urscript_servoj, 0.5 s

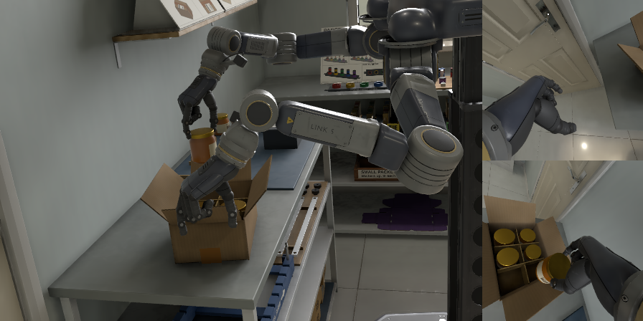R joints 13 88 -74 74 72 -69 18, 577 49 259, 0 -1 -100, 74 67 -1, 37, tips 17 12 124, 14 83 125, 6 45 63, -10 43 56, -22 42 50. L joints 82 72 -67 87 63 -73 10, 500 498 209, 0 -1 -100, -98 -22 0, 51, tips 15 -2 125, 15 -92 126, 6 -44 74, -10 -40 66, -21 -39 60. Torso joints 549. Base. Camera 297 1455 668, 12 -94 -33, -99 -9 -11
servoj([0.2327, 1.5331, -1.2990, 1.2840, 1.2599, -1.2057, 0.3077]) # right
rq_move(156) # right
set_thumb([0.017, 0.012, 0.124]) # right
set_index([0.014, 0.083, 0.125]) # right
set_middle([0.006, 0.045, 0.063]) # right
set_ring([-0.010, 0.043, 0.056]) # right
set_little([-0.022, 0.042, 0.050]) # right
servoj([1.4288, 1.2487, -1.1747, 1.5115, 1.0974, -1.2815, 0.1711]) # left
rq_move(119) # left
set_thumb([0.015, -0.002, 0.125]) # left
set_index([0.015, -0.092, 0.126]) # left
set_middle([0.006, -0.044, 0.074]) # left
set_ring([-0.010, -0.040, 0.066]) # left
set_little([-0.021, -0.039, 0.060]) # left
set_torso([0.549])
set_base([0.000, 0.000, 0.0000])

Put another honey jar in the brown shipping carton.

servoj([0.1735, 1.4002, -1.3894, 1.2120, 1.1425, -1.0582, 0.3215]) # right
rq_move(196) # right
set_thumb([0.018, 0.047, 0.116]) # right
set_index([0.019, 0.047, 0.117]) # right
set_ring([-0.010, 0.044, 0.056]) # right
servoj([1.4295, 1.2497, -1.1735, 1.5134, 1.0986, -1.2827, 0.1717]) # left
rq_move(118) # left
set_thumb([0.015, -0.001, 0.125]) # left
set_middle([0.006, -0.043, 0.073]) # left
set_ring([-0.010, -0.041, 0.066]) # left
set_little([-0.021, -0.039, 0.059]) # left
set_base([0.000, 0.000, -0.0001])
